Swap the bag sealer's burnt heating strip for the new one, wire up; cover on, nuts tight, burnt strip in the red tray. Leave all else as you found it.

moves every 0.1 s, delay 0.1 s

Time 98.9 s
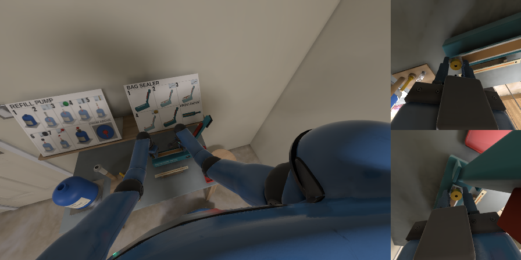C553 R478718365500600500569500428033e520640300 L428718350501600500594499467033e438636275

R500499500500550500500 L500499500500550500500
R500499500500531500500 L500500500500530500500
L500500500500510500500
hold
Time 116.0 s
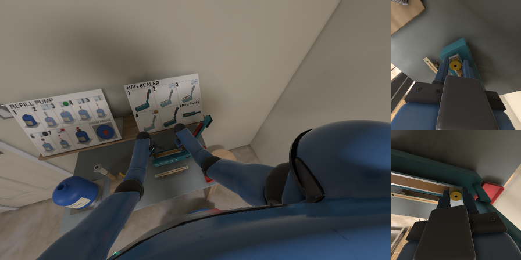C553 R478717365500600500587500550033e520640300 L428717350500600500554500584034e438637274

R500499500500553500500 L500500500500553500500
R500499500500553500500 L500499500500553500500
R500500500500553500500 L500499500500553500500
R500500500500553500500 L500500500500553500500
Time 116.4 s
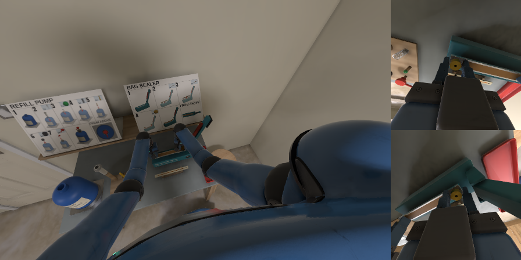C553 R478717365500600500598500481033e520640300 L428717350500600500596500528034e438637274

R500500500501553500500 L500500500500553500500
R500500500501553500500 L500500499500553500500
R500500499500553501500 L500500499500553500500
R500499500500550501500 L500499500500550500500
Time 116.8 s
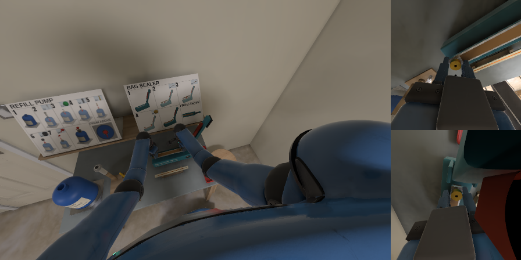C553 R478717366500600500553500415033e520640300 L428717350500600500586500449034e438637274

R501499500500531500500 L500499500500531500500
hold
R500500500500501500500 L500500500500501501500
R500500500500500500483 L500500500500500501483
